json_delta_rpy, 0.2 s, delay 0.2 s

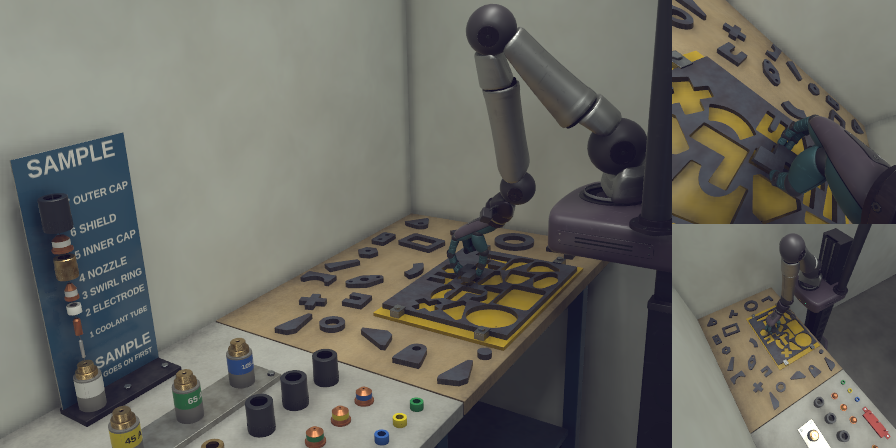R 365 60 45, -2 0 -100, 100 0 -2, 38, tips 15 21 124, 24 74 125, 6 74 125, -10 43 56, -22 42 51. Base. Camera -361 1495 723, 58 -75 -33, -80 -59 -6

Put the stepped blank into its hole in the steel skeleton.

{"arm": {"position": {"x": -0.2, "y": 0.7, "z": -7.1}, "rotation": {"roll": 0.4, "pitch": -0.2, "yaw": 0.0}, "grip": 0.24}}
